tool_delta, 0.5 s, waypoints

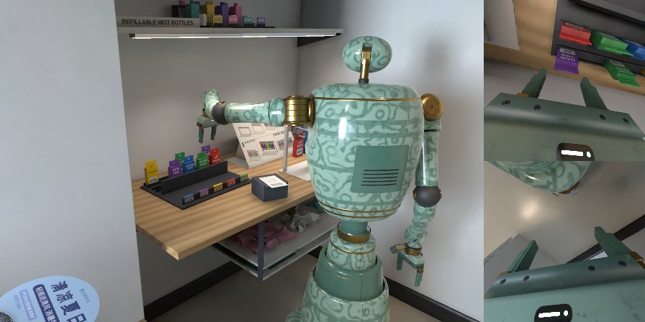R 746 1032 1431, 0 100 0, -27 0 96, 110. L -169 520 1815, -12 99 10, -69 -1 -72, 66. Base. Camera 1500, 0 33 94, 100 -1 0

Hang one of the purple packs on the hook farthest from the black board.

R500500500 L506503551501497500500 B500500500
